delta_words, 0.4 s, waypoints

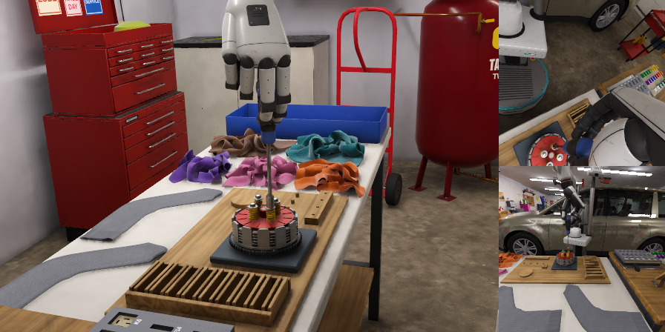R 23 203 974, -5 95 32, 14 33 -93, 25, tips 21 44 176, 34 89 178, 9 90 177, -14 57 86, -30 57 77. Base. Camera 506, -1 30 95, 100 4 0

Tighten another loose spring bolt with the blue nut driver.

R left 2 away 1 cw 31 close 15t502517495i498490497m500492497r500501496l499502495 B500500500
